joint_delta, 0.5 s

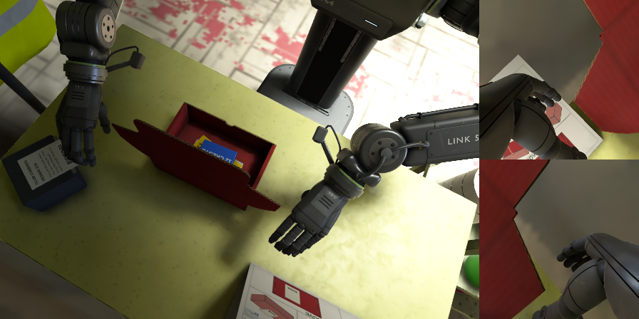R joints 104 49 -106 72 104 -31 -3, 707 -270 181, 31 15 -94, 87 36 34, 69, tips 12 -1 105, 18 80 105, 3 80 105, -10 80 102, -23 78 90. L joints 116 34 -120 97 52 -42 79, 651 101 173, 31 -11 -94, -93 16 -33, 72, tips 13 3 105, 18 -81 106, 4 -82 105, -10 -82 102, -23 -81 89. Torso joints 578. Base. Camera 786 29 730, -33 -11 -94, -51 86 8

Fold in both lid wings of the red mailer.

R500500500500501499499501t500500500i500500500m500500500r500501500l499503499 L496448493420539542442501t500501500i500500500m500500500r500500500l500499500 B500500500
